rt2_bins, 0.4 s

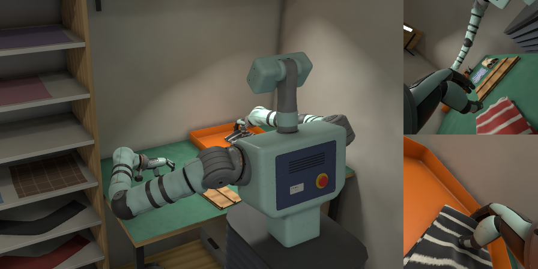R 764 -311 28, 21 0 -98, 98 -1 21, 30, tips 13 18 104, 18 61 105, 4 61 105. L 478 206 91, 0 -48 -88, 0 88 -48, 30, tips 13 -18 105, 18 -60 106, 4 -60 105. Base. Camera -892 842 1013, 78 -44 -44, -49 -87 2

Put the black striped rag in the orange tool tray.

0 131 129 128 128 121 128 157 128 128 128 128 128 128 128 128 128 128 128 128 128 128 128 161 128 128 128 128 128 128 128 128 128 128 128 128
